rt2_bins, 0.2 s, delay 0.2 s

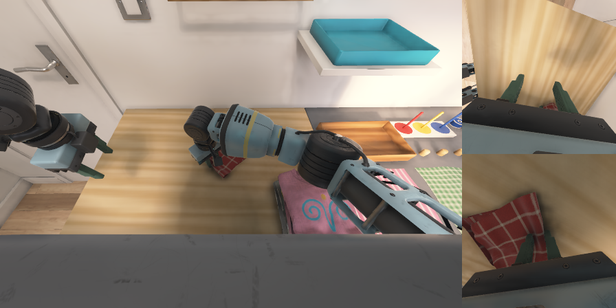R 501 69 14, 6 -5 -100, -65 75 -8, 23. L 393 326 181, 14 0 -99, 99 1 14, 59. Base. Head 0 55. Camera 171 0 533, 57 0 -82, 0 -100 0

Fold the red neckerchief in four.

0 129 127 128 127 127 128 224 128 128 128 128 128 128 118 128 128 128 128 128
